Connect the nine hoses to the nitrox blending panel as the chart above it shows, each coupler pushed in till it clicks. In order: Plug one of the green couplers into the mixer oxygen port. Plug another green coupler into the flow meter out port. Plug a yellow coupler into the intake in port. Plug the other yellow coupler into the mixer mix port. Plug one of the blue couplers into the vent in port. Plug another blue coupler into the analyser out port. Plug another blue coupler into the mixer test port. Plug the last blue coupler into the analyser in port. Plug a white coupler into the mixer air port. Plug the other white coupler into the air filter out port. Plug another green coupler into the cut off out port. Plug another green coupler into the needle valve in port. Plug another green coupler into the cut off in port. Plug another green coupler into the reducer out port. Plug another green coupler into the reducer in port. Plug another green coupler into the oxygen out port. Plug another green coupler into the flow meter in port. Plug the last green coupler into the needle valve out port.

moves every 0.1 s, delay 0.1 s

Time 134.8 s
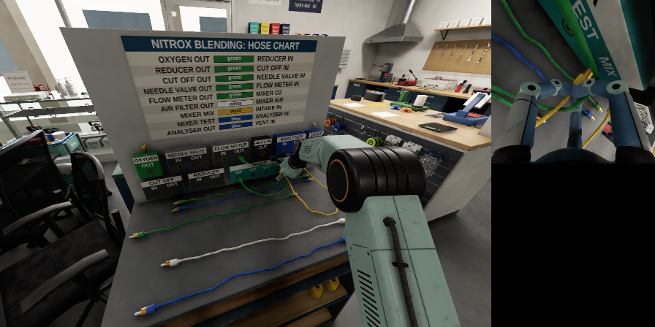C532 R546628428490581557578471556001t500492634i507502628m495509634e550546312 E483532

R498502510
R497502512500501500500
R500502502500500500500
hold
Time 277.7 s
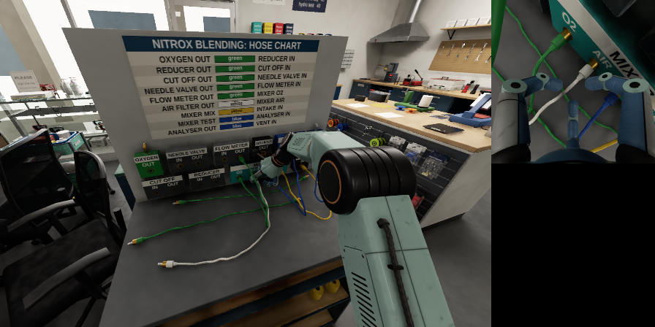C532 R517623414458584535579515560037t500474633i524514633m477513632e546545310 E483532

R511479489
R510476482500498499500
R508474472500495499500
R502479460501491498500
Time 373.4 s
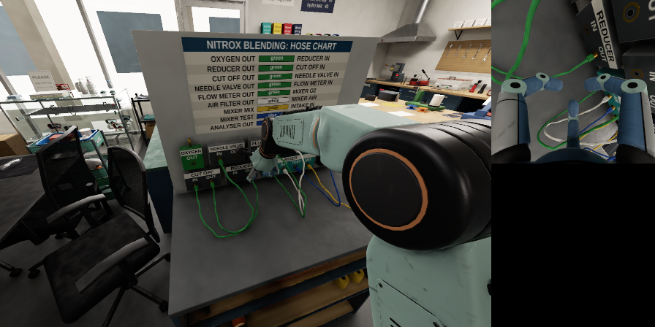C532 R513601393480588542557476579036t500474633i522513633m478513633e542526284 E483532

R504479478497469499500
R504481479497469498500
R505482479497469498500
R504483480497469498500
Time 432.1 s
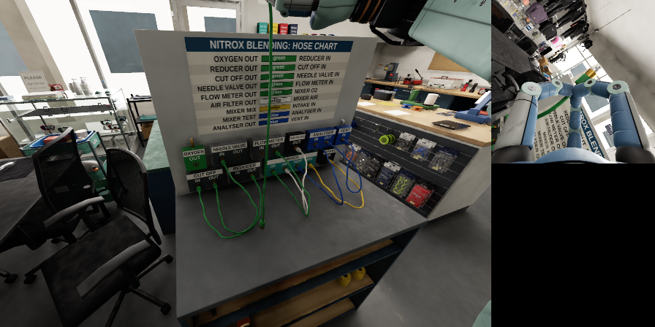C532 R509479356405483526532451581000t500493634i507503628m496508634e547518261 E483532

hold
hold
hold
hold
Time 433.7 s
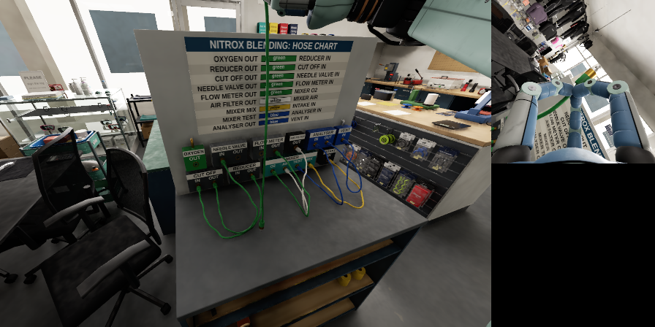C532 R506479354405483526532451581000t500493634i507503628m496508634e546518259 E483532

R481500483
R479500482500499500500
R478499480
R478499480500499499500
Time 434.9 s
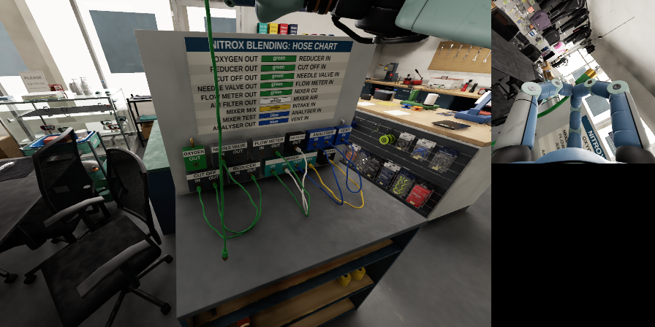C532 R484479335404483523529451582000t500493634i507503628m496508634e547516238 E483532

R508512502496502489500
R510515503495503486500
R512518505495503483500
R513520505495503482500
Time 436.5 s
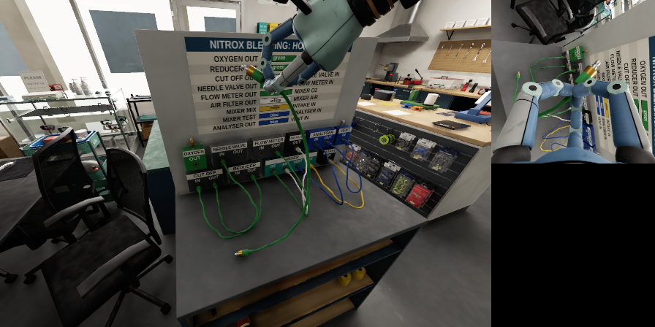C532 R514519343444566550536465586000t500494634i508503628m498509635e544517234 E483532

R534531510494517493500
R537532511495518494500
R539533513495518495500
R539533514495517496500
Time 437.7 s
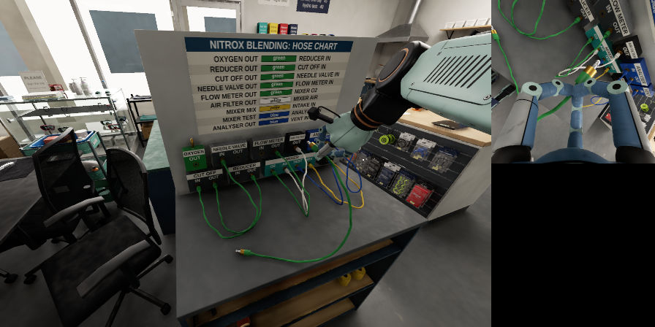C532 R553568365480583552579482558000t500494634i508503628m498509635e544517248 E483532

R482545526493500508500
R476542525493498509500
R474541524494496510500
R473540524494496510500
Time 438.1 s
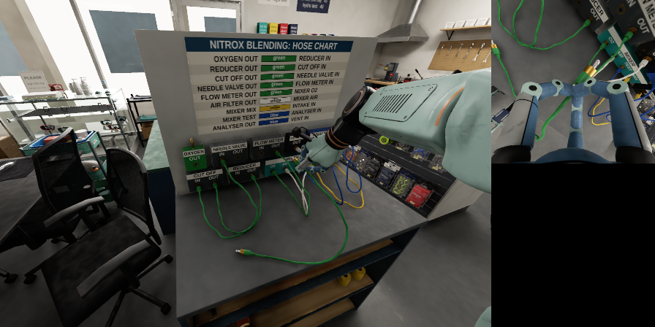C532 R543587376469585542579499561000t500494634i508502628m498509635e548519265 E483532

R476534521494497509500
R480528517495498508500
R485520513497498506500
R490514508498498504500
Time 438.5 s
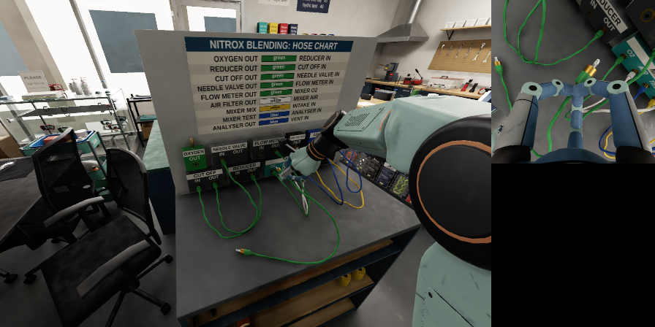C532 R535599382459584535577511563000t500494634i508502628m499509635e549522276 E483532

R495507504t500519484i485493488m521480474
Rt500516487i489496492m517482480
hold
Rt500516487
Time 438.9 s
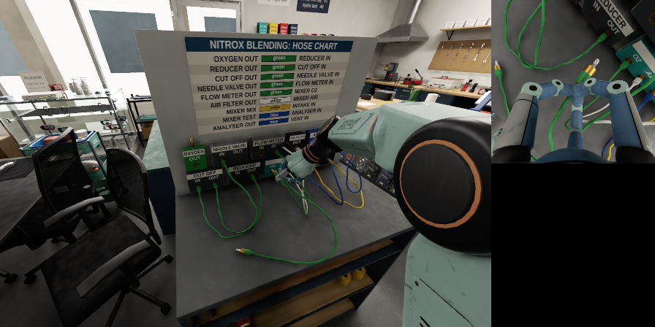C532 R533601384456584533576514564000t500494634i508502629m499509635e550524281 E483532

hold
R498501502500501500500
R493505507499502500500
R487509512498503499500
R481514518496504499500
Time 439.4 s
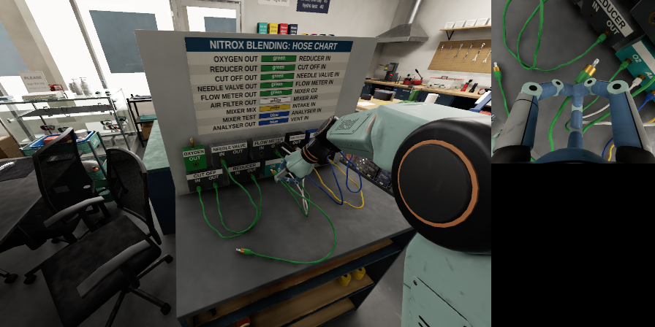C532 R532602385457584533576514563000t500494634i508502629m499509635e549525282 E483532

R476516522495506499500
R473519525494508498500
R470520525494508498500t500518485i486494489m519481477
R468520522495507499500t500519483i484493487m521480474
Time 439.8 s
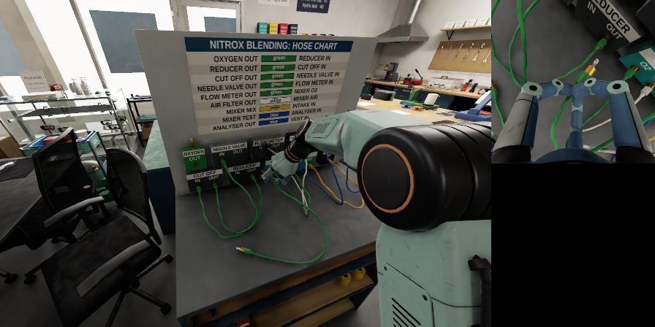C532 R522609394461587530582517555000t500494634i508502629m499509635e547530292 E483532

R466521518496505500500t500521482i483492485m522479471
R465522514
R467522510
R473521505m523478471
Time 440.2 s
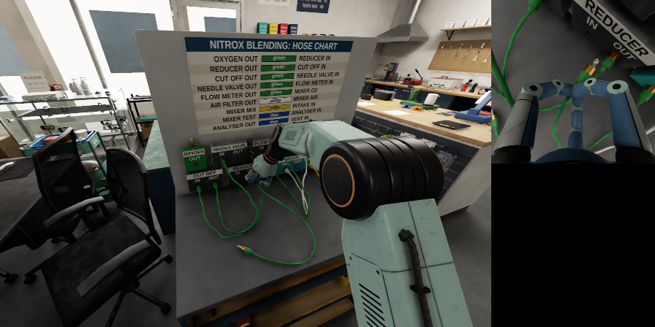C532 R506620403464590527586520548000t500494634i508503629m499509635e540540304 E483532

R480519502t500520482i483492486m522479472
R487514500t500518484i485493488m520479475
R492509499t500516486i488495491m517481479
R496504499
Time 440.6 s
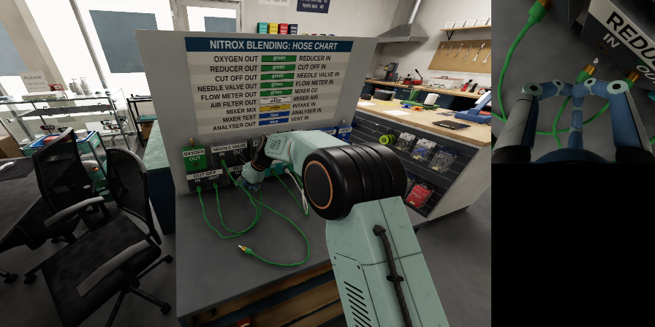C532 R498627404464589527586520548000t500494635i508502629m499509635e537543306 E483532

hold
Rt500516487
hold
hold
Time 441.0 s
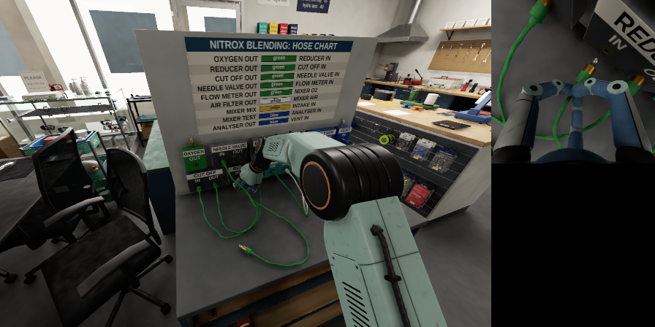C532 R497628403464589527586520548000t500494635i508502629m499509635e537543306 E483532

hold
hold
hold
hold
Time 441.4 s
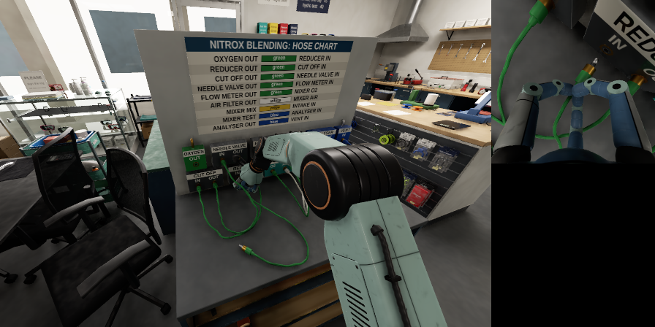C532 R497628403464589527586520548000t500494635i508502629m499509635e537543306 E483532

hold
hold
hold
R500500501501501500500
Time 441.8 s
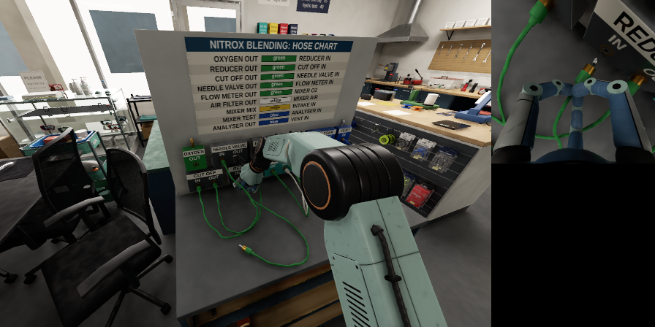C532 R497628403464589527586520548000t500494635i508502629m499509635e537543306 E483532

R499501504
R499501505502501500500
R499502505502501500500
R499501505502501500500
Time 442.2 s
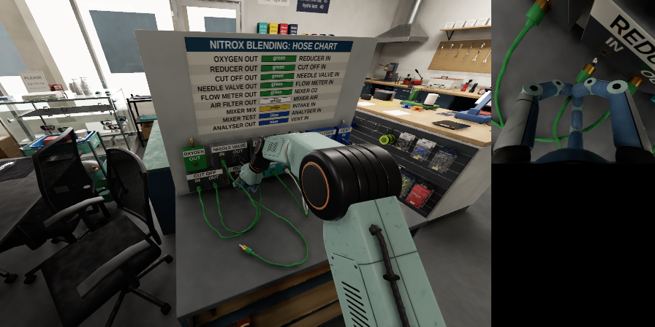C532 R497628405465589530586519547000t500494635i508502629m499509635e537543306 E483532

R498501505503501499500
R498501505
R498501505501501500500
R498500506
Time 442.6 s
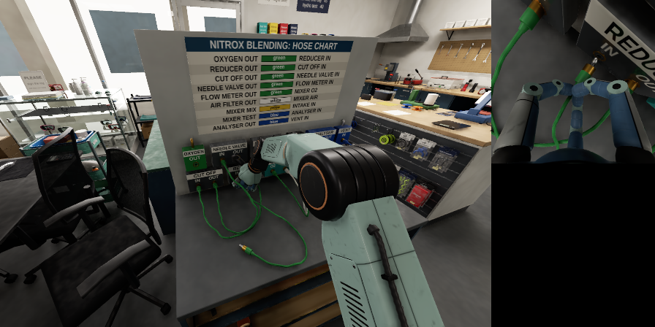C532 R497628407466588533587517547000t500494635i508502629m499509635e536544307 E483532

R498500506
R498499505
R498500505t500517486i487495491m518481479
R498500507t500519484i485494488m520480476
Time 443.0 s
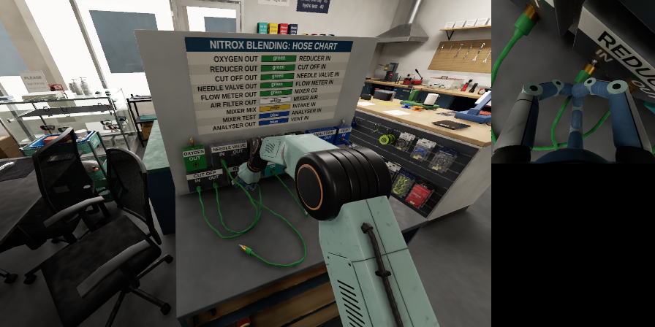C532 R496628410466588533587517546000t500494635i508502629m499509635e536546309 E483532

R498500508t500520482i483493486m522479473
R498500507t500521480i482492484m523478470
R497500508
R497500509
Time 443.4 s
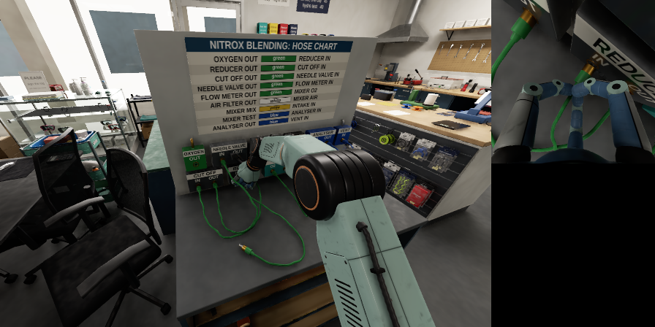C532 R495628412465588533587517546000t500494635i508502629m499509635e535548311 E483532

R497501510
R497501509
hold
hold
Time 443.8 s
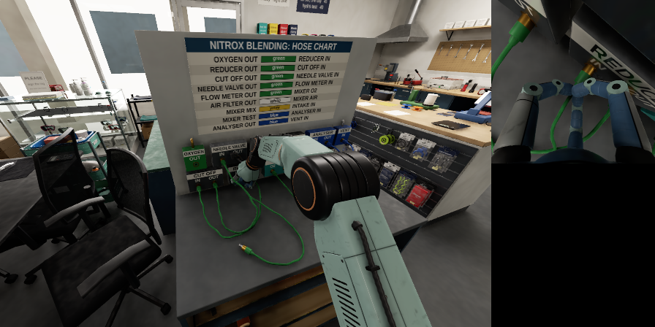C532 R495629413466588533587517546000t500494635i508502629m499509635e535549312 E483532

R499500504t500521481m524481471
R500500501500500500500t500514486i488496490m517486479
R501500499t500498494i502503499m499496492
R501500498t500485497i513510503m483506498
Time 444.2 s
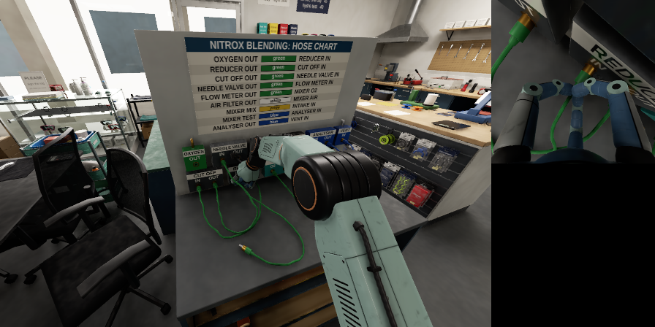C532 R495629412465588533587517546000t500494635i508502629m499509635e535548311 E483532

R502499496t500482500i514511505m480507499
R502499494t500483502m477504501
R502499495t500492501i507504503m489501501
R503497495t500498499i503502501m497499500
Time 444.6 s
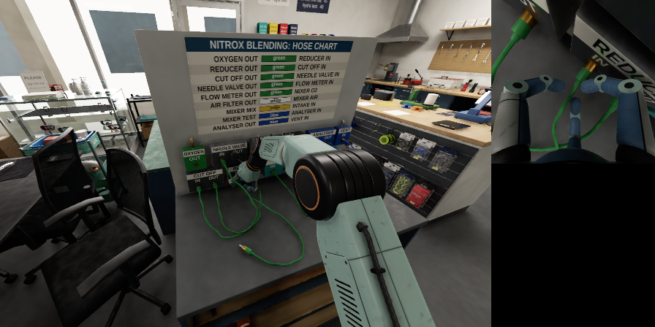C532 R495628411466588533587517546031t500476633i520511632m481514632e535547310 E483532

R506493493
R508489492t500501500
R510485490
R512482489
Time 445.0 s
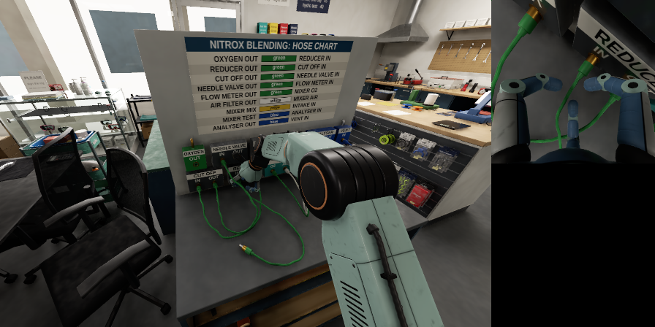C532 R498626408465588533587517546037t500474632i523513633m477513632e537543307 E483532

R514480492
R517480495
R523477492500498499500
R528474484501495498500
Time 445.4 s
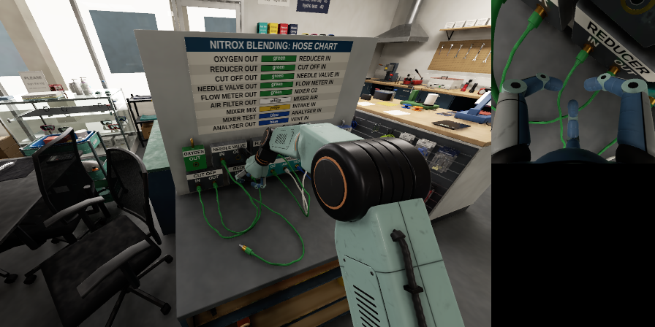C532 R505616404465588533587517547036t500474633i523513633m477513632e541537300 E483532

R532477472503490496500
R532485464504486494500
R528492461504483494500
R523497460504482494500
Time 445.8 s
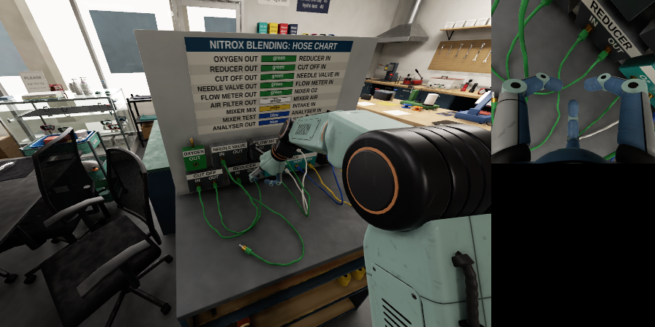C532 R518608391466588532579509561036t500474633i523513633m478513632e546527286 E483532

R517501460505483494500
R512504460505483494500
R508507460506482495500
R505510461506482496500
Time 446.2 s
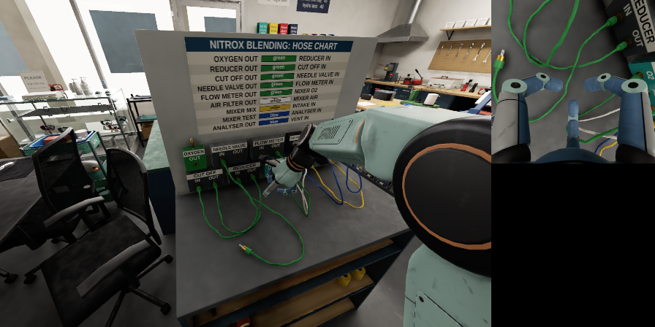C532 R525608376465589531563498577036t500474633i523513633m478513632e547522275 E483532

R501511461506482496500
R498513461506483497500
R495516459507483497500
R492519459507482498500
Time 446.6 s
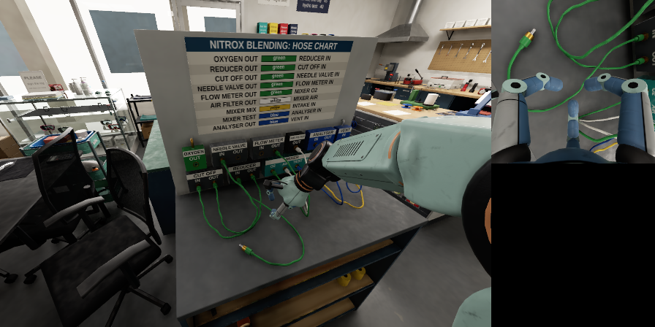C532 R526613359462587530541486590036t500474633i523513633m478513632e547518262 E483532

R486524461506483499500
R481530465506485499500
R478531476505489499500
R478528486502494500500
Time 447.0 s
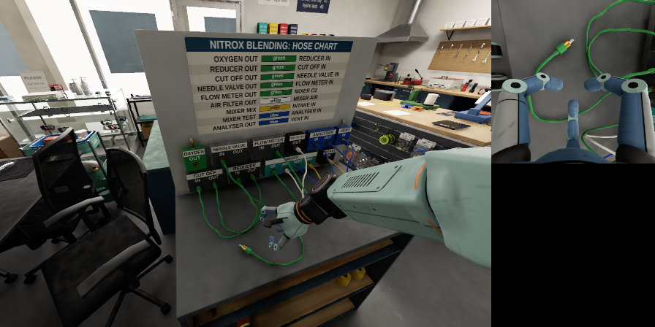C532 R519625340457585530515474595036t500474633i523513633m478513632e547517255 E483532

R483521494500497500500
R488514496
R494507498
hold
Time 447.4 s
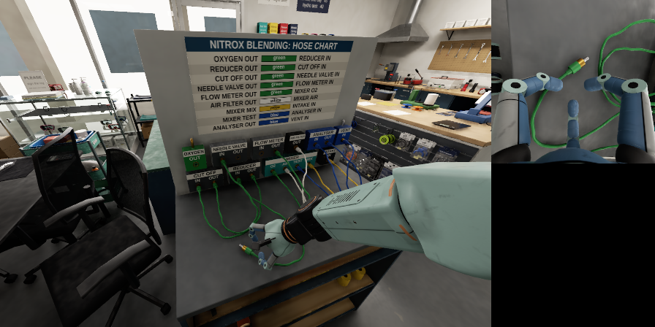C532 R512633337456585529511473596036t500474633i523513633m478513632e547518259 E483532

hold
hold
R491505501500502501500
R483511501500503501500
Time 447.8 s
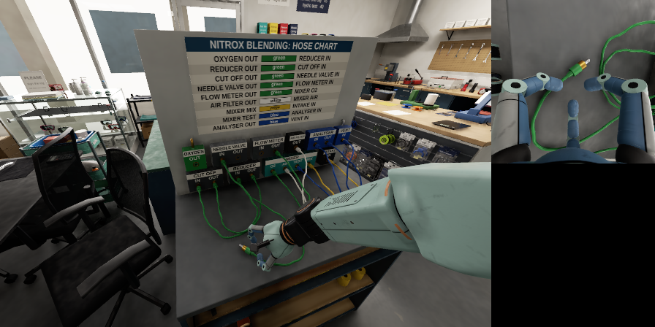C532 R511634338456585529513474596036t500474633i523513633m478513632e547518260 E483532

R484516502
R489518502501502500500
R494515502
R498511501500500501500
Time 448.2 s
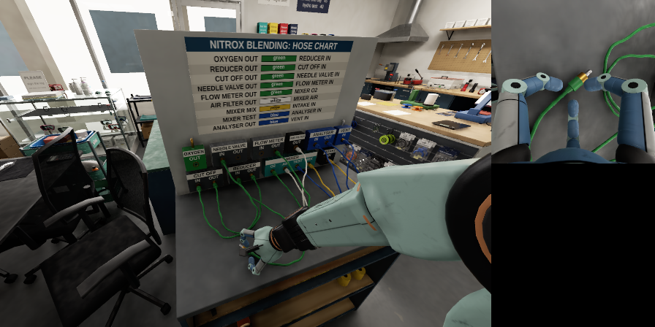C532 R506641338457585531515473595036t500474633i523513633m478513632e545520267 E483532

R500506501
hold
hold
Rt500504501i495497500m504498501
